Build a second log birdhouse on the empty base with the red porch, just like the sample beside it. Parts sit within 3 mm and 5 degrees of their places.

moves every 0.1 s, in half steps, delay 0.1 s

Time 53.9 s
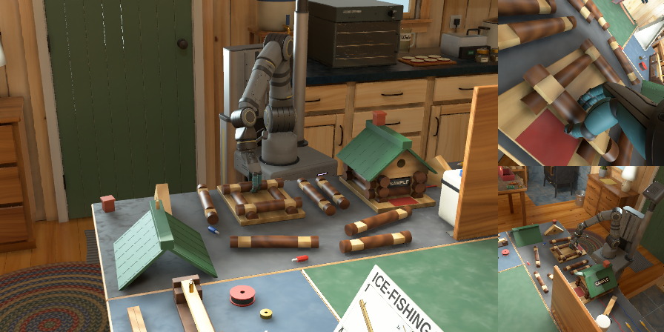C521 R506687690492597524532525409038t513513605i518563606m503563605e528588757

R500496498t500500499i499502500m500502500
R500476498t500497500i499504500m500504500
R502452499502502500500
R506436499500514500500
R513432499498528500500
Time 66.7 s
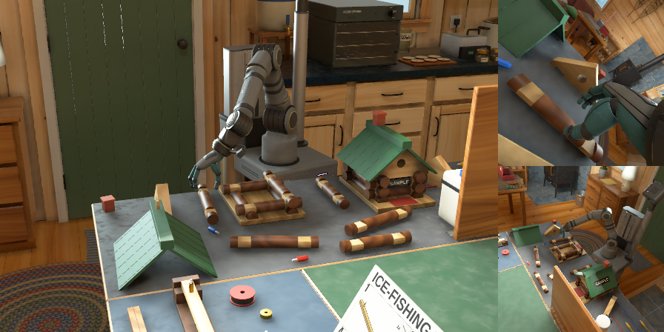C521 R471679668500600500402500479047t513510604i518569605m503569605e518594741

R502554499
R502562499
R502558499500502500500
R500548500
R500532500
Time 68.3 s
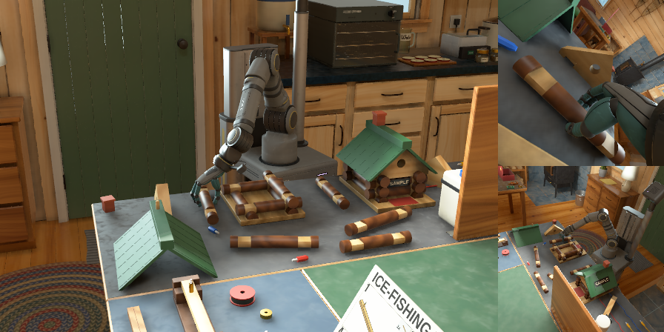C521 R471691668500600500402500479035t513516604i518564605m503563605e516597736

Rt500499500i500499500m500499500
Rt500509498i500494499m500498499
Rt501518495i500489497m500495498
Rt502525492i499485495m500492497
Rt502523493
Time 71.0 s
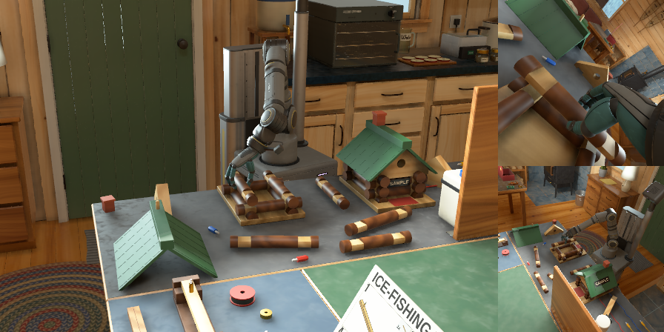C521 R497677667500600500405500470028t513519604i517559605m503560605e526591746

R500512500
R500514498
R500516498
R500516500
R500516500e490504491
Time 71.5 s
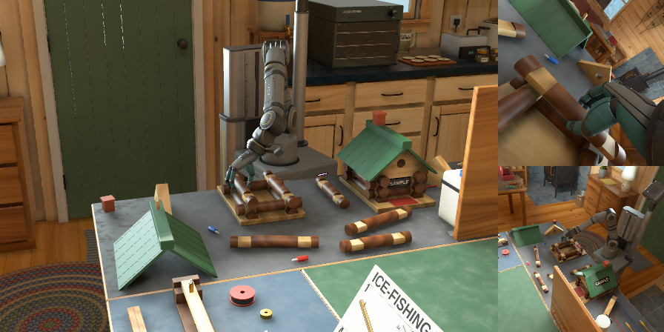C521 R497679667500600500405500468028t513519604i517559605m503560605e525591745

R500516500
R500516500
R500516500
hold
hold
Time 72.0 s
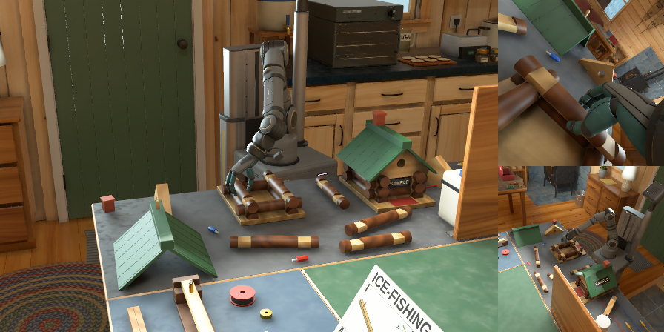C521 R497682667500600500405500468028t513519604i517559605m503560605e524592744

Rt501524493
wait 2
Rt500512497i500492498m501496499
R500500498500500502500t501500500i500499500m500499500
Rt500499500i500501500m500501500
Rt500499500i500502500m500502500
Rt500499500i500502500m500503500
Rt500498500i500503500m500503500
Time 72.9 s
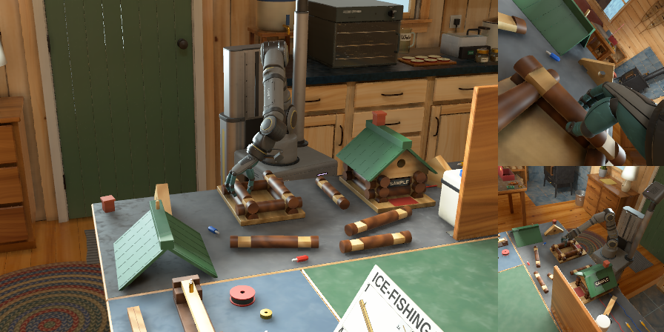C521 R497683667500600500405500468031t513517605i517561605m503561605e524592743

Rt500495500i500504500m500504500
Rt500496500i500503500
R500496500
R500476500t500496500i501505500m500504500
R504452501502500499500
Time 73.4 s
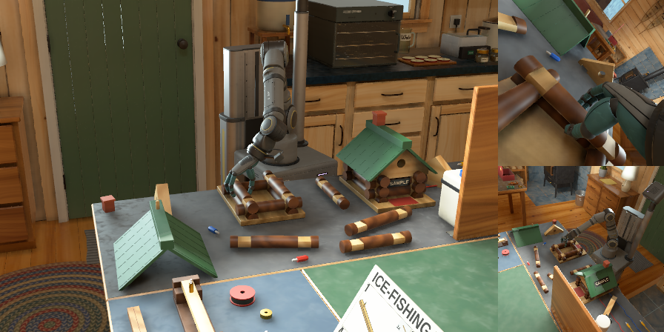C521 R497683667500600500405500468040t513513605i517565605m503565605e524592743

R525428506503500497500
R552416516504502493500i500501500
R586426526505502489500
R615444535505502487500
R634466541505502487500
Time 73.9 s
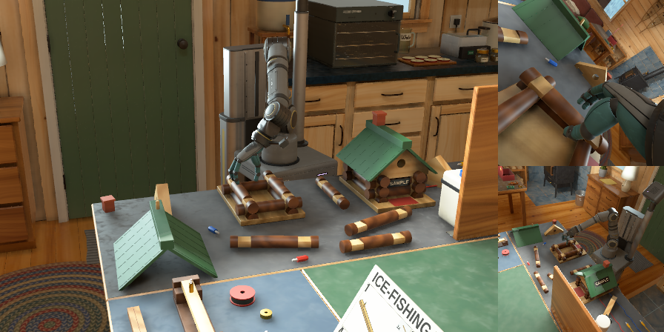C521 R503671669502600501405502469047t513510605i518569605m503569605e527589750

R643480546505502489500
R647492548505502489500
R649500549505502489500
R649508549505502487500
R649514547505502487500
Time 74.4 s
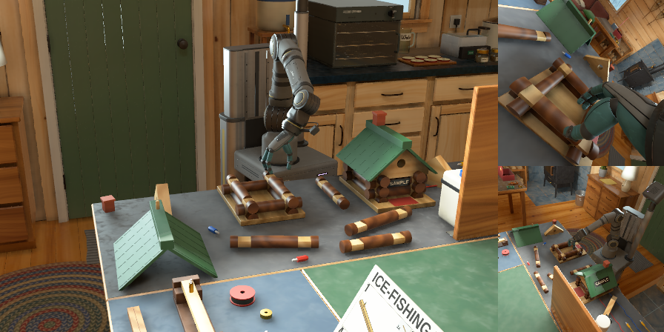C521 R529667677510599503405510470047t513510605i518569605m503569605e533588757

R647520547505502487500
R643528546505504487500
R634538543505504489500
R618546540505502489500
R590550529505502489500
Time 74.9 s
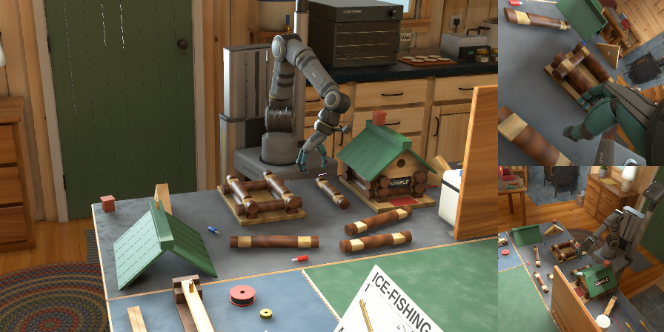C521 R557671686518598505406518472047t513510605i518569605m503569605e535588755

R559548520
R533536510
hold
R504508501500500498500
R500502500
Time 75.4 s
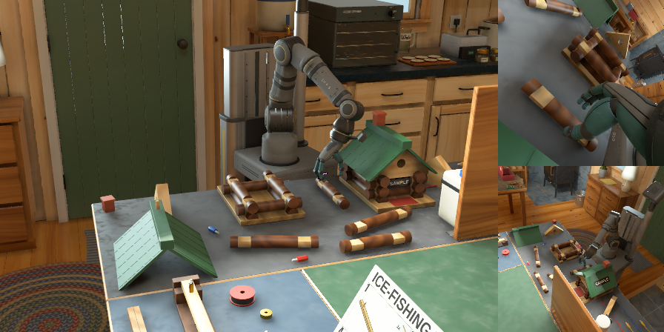C521 R569678690522597507406523473047t513510605i518569605m503569605e537590749

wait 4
R498500500
hold
hold
R499516498e495504487
R499534498500500498500e495506476
R499554498e496512464
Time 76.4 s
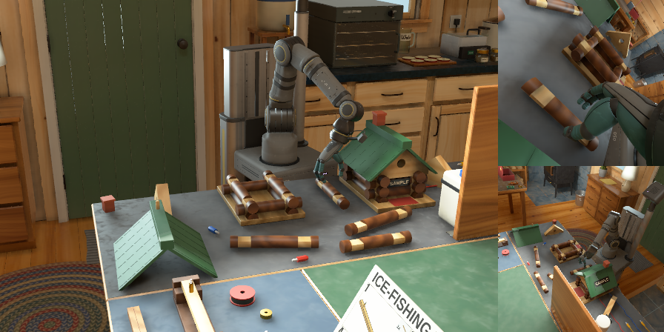C521 R569679691523597507407524473047t513510605i518569605m503569605e537590748

R500562498
R500558500
R500548500
R500530500
hold
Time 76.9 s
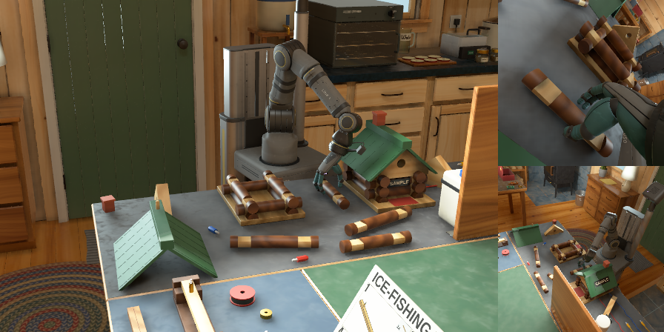C521 R569689690523597507407524474047t513510605i518569605m503569605e536592742

hold
hold
hold
Rt500503500i500497500m501497500
R500500498t500505500i500495500m501495500
Rt500505500i500495500m500495500
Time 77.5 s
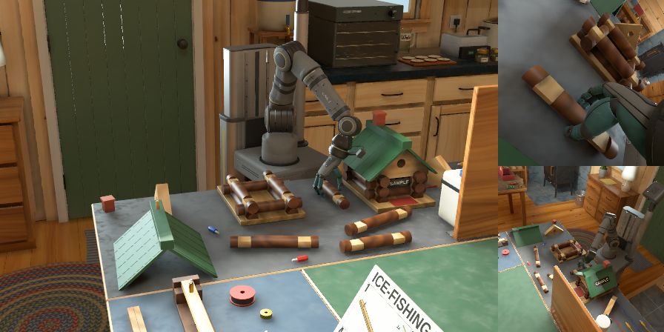C521 R569691690523597507407524474046t513510605i518569605m503569605e537593740

Rt500505500i500495500m500495500
Rt500504500i500495500m500495500
Rt500504500i500495500m500495500
Rt500504500i500495500m500495500
Rt500499500i500495500m499500500
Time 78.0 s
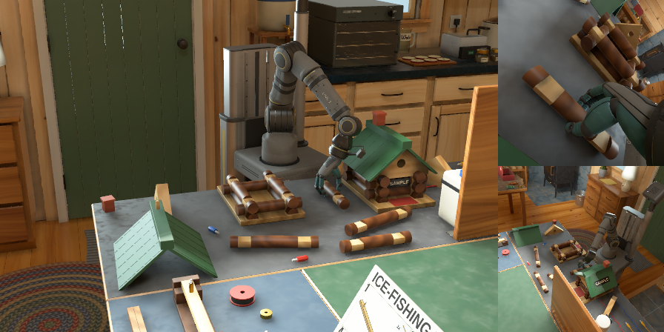C521 R569691690523597507407524473032t513516605i518561605m504561605e537593740

Rt500505499i500498499m500499499
Rt501515497i500493498m500496499
Rt502524493i499488496m501493498
Rt502525493i499486496m500492498
R500496500i499484495m500491497
R500478500500498500500i500484496
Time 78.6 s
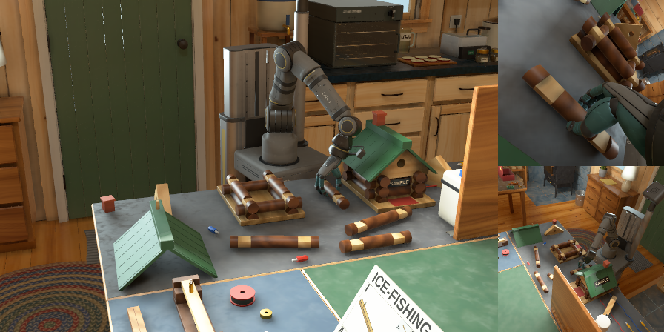C521 R569691690523597507407524473028t513519604i517559605m504560605e537593740

R498458500500492500500
R486438499500480500500
R474428498500466500500
R457426498500456500500
R445430498500450500500
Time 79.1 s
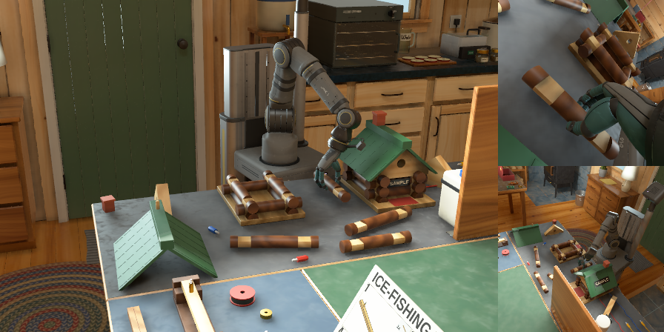C521 R568684690523597509409524466028t513518604i518559605m503559605e536590747

R433440499500448500500
R424448499500446500500
R418454497500446502500
R416460499500446502500
R412464498500446502500
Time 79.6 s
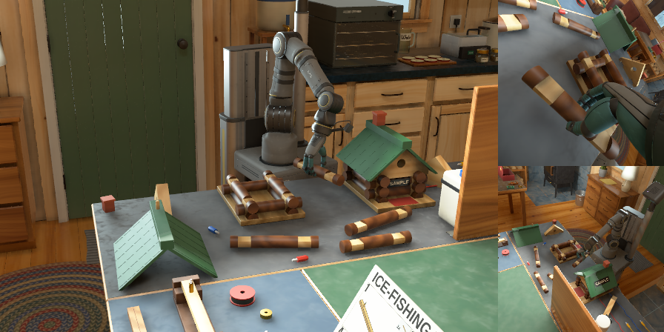C521 R556673690519597516425525438028t513518604i518559605m503559605e536587766

R410470498500446500500
R410474498500446500500
R410478498500446500500
R408482499500446502500
R408486499500446502500
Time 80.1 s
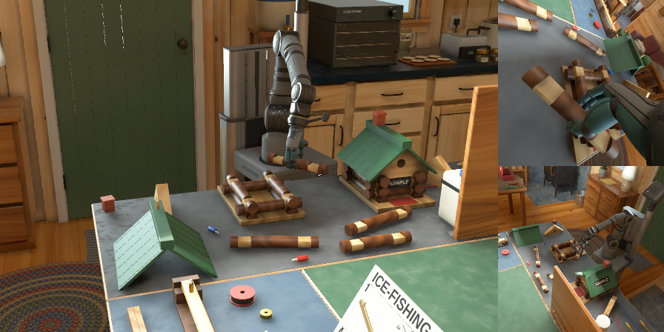C521 R541667690514597521448525418028t513518604i518559605m503559605e536588777

R410490500500446502500
R412494500500446502500
R414500499500446502500
R416504499500446502500
R420512498500446502500
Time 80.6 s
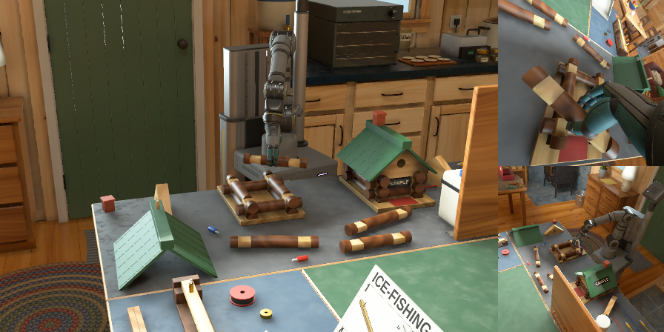C521 R522665691505597524482524405028t513518604i518559605m503559605e532588778

R426518499500446502500
R438524500500448502500
R451530499500452502500
R466530498500460500500
R480528499500470500500
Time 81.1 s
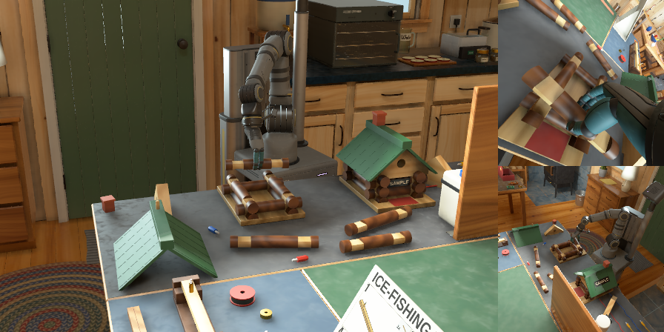C521 R509669691496597524515524404028t513518604i518559605m503559605e528587772

R490520500
R496512499500490500500
hold
hold
hold
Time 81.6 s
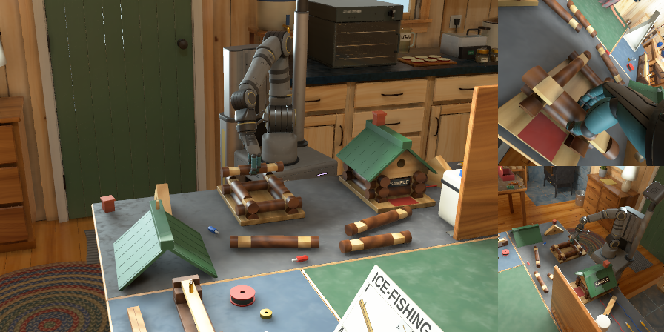C521 R506672691493597523528524407028t513518604i518559605m503559605e527587768

hold
hold
hold
hold
R502498499
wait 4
R500502498
R502508499
R504512499
R502514499500498500500
R502514499
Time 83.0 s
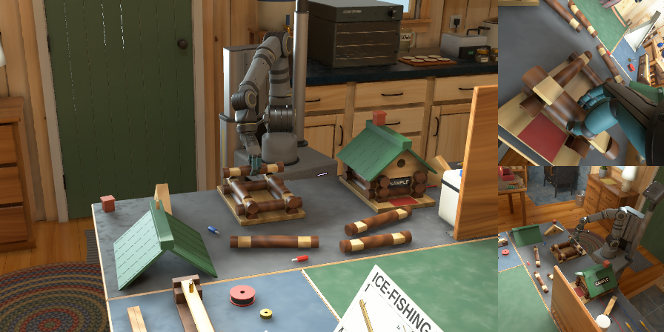C521 R506673691493597523528524407028t513518604i518559605m503559605e527587768

R500516498
R500516498
R500516498
R500516500
R500516500
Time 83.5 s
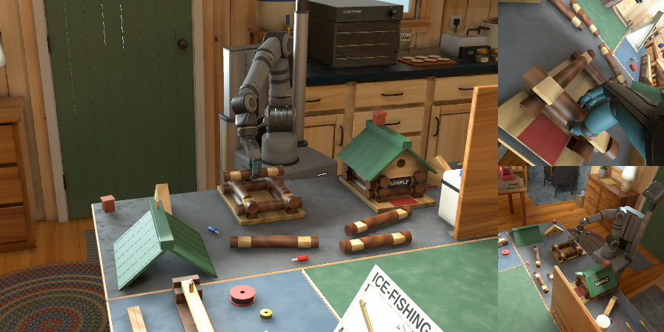C521 R507676690493597523529524407028t513518604i518559605m503559605e527587766

R500514500
hold
hold
hold
hold
R500500498
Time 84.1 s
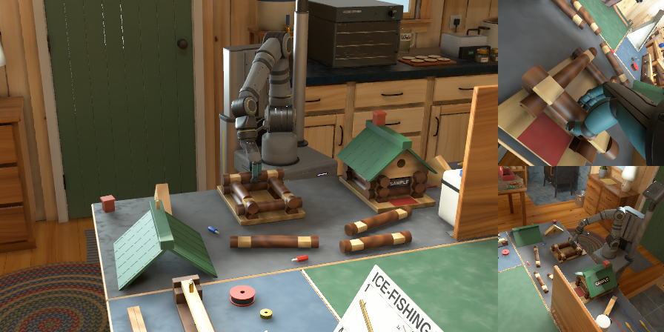C521 R507678691493597523529524407028t513518604i518558605m503559605e527587765

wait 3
Rt502515497i499491498m500495499
R500502498t500503500i500498500m500499500
Rt500499500i500501500m500501500
Rt500499500i500501500m500502500
Rt500499500i500502500m500502500
Rt500498500i500503500m500503500
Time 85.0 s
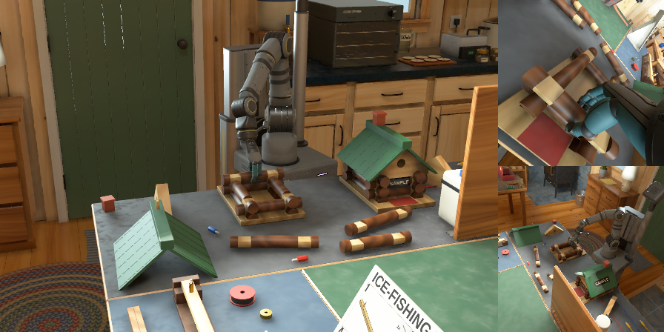C521 R507678691493597523529524407031t513516605i518560606m503560605e527587764

Rt500496500i500505500m500504500
hold
Rt500498500
R500496498m500502500
R500476498t500497500i500504500m501505500
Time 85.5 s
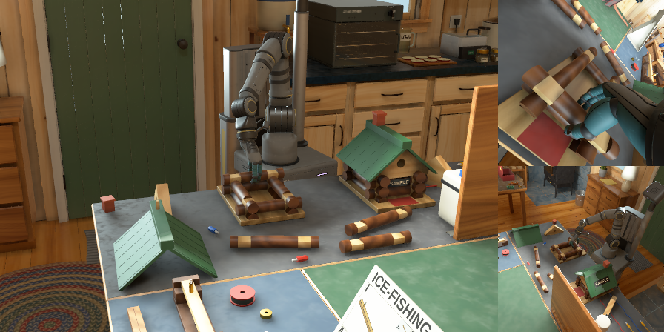C521 R507678691493597523529524407040t512512605i518565606m503565605e527587764

R503450495
R522430476494500499500
R546424453488500497500m500501500
R574436427483500494500
R594454407481500494500
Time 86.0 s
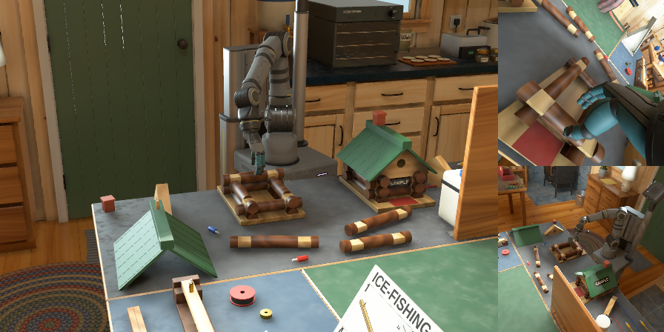C521 R509670688493598521529522407047t512510605i518569606m504570605e527587768

R604472395481500494500
R610484388483500494500
R615492387483500494500
R615498385483500494500
R615504385483500494500
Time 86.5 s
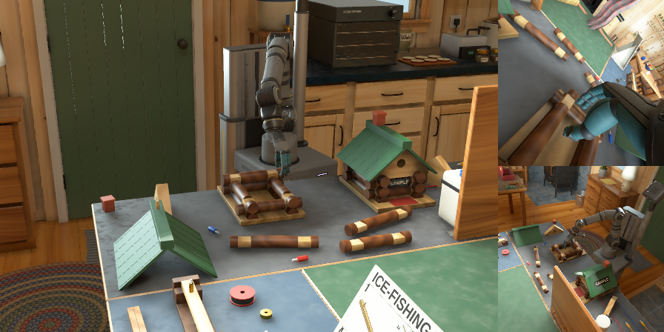C521 R529664667497600509530509405047t512510605i518569606m504570605e529587761

R615506385483500494500
R615510385485500494500
R615512385485500494500
R615516385485500494500
R615518387482500496500
